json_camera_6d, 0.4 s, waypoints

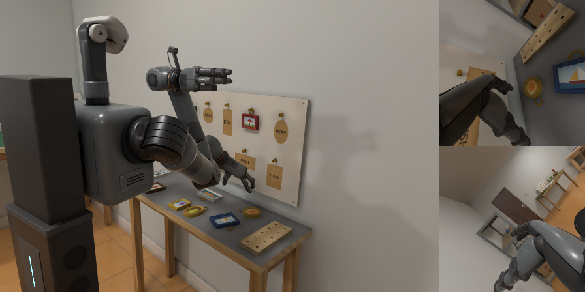R 15 -200 835, 100 1 8, 8 26 -96, 96, tips 17 -10 123, 29 104 124, 6 104 124, -13 40 66. L 77 167 1234, 13 73 67, -93 -14 33, 96, tips 17 13 122, 29 -102 125, 6 -107 125, -13 -40 66. Base. Camera 596, 2 -96 -26
{"right": {"position": [0.015, -0.200, 0.835], "rotation": [0.027, -0.965, -0.262, 0.080, 0.263, -0.961], "gripper": 0.096, "thumb": [0.017, -0.010, 0.123], "index": [0.029, 0.104, 0.124], "middle": [0.006, 0.104, 0.124], "ring": [-0.013, 0.040, 0.066]}, "left": {"position": [0.077, 0.167, 1.234], "rotation": [-0.338, 0.667, -0.664, -0.933, -0.142, 0.332], "gripper": 0.096, "thumb": [0.017, 0.013, 0.122], "index": [0.029, -0.102, 0.125], "middle": [0.006, -0.107, 0.125], "ring": [-0.013, -0.040, 0.066]}, "base": [0.000, 0.000, 0.000]}

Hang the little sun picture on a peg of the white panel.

{"right": {"position": [0.015, -0.200, 0.835], "rotation": [0.027, -0.965, -0.262, 0.081, 0.263, -0.961], "gripper": 0.096, "thumb": [0.017, -0.011, 0.123], "index": [0.029, 0.104, 0.124], "middle": [0.006, 0.105, 0.124], "ring": [-0.013, 0.040, 0.066]}, "left": {"position": [0.107, 0.208, 1.219], "rotation": [-0.030, 0.470, -0.882, -0.999, 0.021, 0.045], "gripper": 0.096, "thumb": [0.017, 0.013, 0.122], "index": [0.029, -0.106, 0.123], "middle": [0.006, -0.107, 0.125], "ring": [-0.013, -0.040, 0.067]}, "base": [0.000, 0.000, -0.001]}
